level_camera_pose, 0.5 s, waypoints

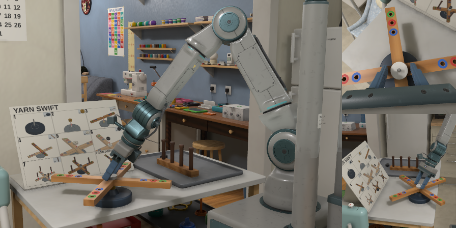R -185 382 1252, -52 84 13, 24 0 97, 52. Camera 1310, 0 15 99, 100 -1 0
R454595563448584513524500597052

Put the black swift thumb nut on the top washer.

R463580569456588518537499593052
